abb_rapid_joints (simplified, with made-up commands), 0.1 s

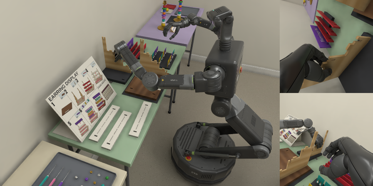R joints 67 74 -36 127 -85 39 -159, 460 -165 241, 25 60 -76, 71 42 56, 29, tips 15 25 124, 21 69 126, 4 69 126, -12 70 122, -27 72 109. L joints 87 18 -50 55 75 -67 -74, 740 100 110, 57 6 -82, -4 100 5, 1, tips 15 -38 124, 21 -54 125, 4 -53 125, -12 -52 122, -27 -51 109. Torso joints 177. Base. Camera -24 1233 977, 34 -67 -66, -89 -46 0
T_ROB_R: MoveAbsJ [67.2,74.2,-35.6,127.3,-84.8,38.8,-159.1], v10, fine, tool0;
T_ROB_R: g_MoveTo 29.3;
T_ROB_R: Set_thumb [14.9,24.9,124.3];
T_ROB_R: Set_index [21.0,69.4,125.6];
T_ROB_R: Set_middle [4.1,69.1,125.7];
T_ROB_R: Set_ring [-12.4,69.5,121.7];
T_ROB_R: Set_little [-27.3,72.4,109.3];
T_ROB_L: MoveAbsJ [87.0,17.5,-49.6,54.8,74.6,-66.7,-74.1], v10, fine, tool0;
T_ROB_L: g_MoveTo 1.3;
T_ROB_L: Set_thumb [15.4,-37.5,124.0];
T_ROB_L: Set_index [20.9,-54.2,125.5];
T_ROB_L: Set_middle [4.3,-53.4,125.0];
T_ROB_L: Set_ring [-12.3,-51.5,122.2];
T_ROB_L: Set_little [-27.5,-50.9,109.0];
Set_torso [176.7];
Set_base [0.0,0.0,0.0];

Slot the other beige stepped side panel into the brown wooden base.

T_ROB_R: MoveAbsJ [67.2,74.3,-35.6,127.4,-84.8,38.7,-159.0], v10, fine, tool0;
T_ROB_R: g_MoveTo 29.6;
T_ROB_R: Set_thumb [15.1,24.6,124.3];
T_ROB_R: Set_index [21.0,69.9,125.5];
T_ROB_R: Set_middle [4.1,69.0,125.7];
T_ROB_R: Set_ring [-12.5,69.5,121.8];
T_ROB_R: Set_little [-27.2,72.2,109.3];
T_ROB_L: MoveAbsJ [89.4,17.9,-49.0,55.4,74.9,-69.3,-72.8], v150, fine, tool0;
T_ROB_L: g_MoveTo 0.0;
T_ROB_L: Set_thumb [17.0,-52.6,118.5];
T_ROB_L: Set_index [20.2,-45.5,122.0];
T_ROB_L: Set_middle [4.4,-49.9,123.6];
T_ROB_L: Set_ring [-11.8,-47.7,120.3];
T_ROB_L: Set_little [-27.4,-50.9,109.0];
